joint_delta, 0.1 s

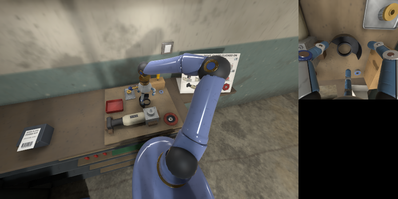R joints -134 -47 -109 108 -55 59 75, 519 37 86, 10 0 -99, 88 -47 9, 108, tips 0 -62 146, 54 31 146, -54 31 146. Torso joints 577. Base. Head -14 52. Camera 13 132 694, 60 -15 -78, -25 -97 0

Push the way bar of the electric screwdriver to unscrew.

R547494549535454491326501t500500500i500500500m500500500 B500500500 E499500
